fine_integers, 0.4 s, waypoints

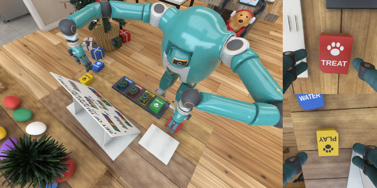R 555 -371 133, 0 1 -100, -14 99 1, 71, tips 0 -45 145, 12 44 146, -12 44 146. L 419 232 60, 0 0 -100, -100 -9 0, 71, tips 0 45 145, 12 -44 147, -12 -44 147. Base. Camera 757 289 711, -43 -39 -82, -70 71 4
55475,-37064,13255,-2130,31328,127,7135,0,-4466,14534,1152,4387,14648,-1151,4371,14640,41857,23214,6042,23166,-21199,85,7131,0,4488,14538,1151,-4351,14671,-1151,-4355,14677,0,0,0

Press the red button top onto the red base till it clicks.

55499,-37050,13264,-2128,31331,127,7175,0,-4498,14534,1152,4425,14649,-1151,4409,14641,41113,23181,5247,23138,-21238,86,7193,0,4467,14543,1151,-4347,14667,-1152,-4351,14674,11,-13,0
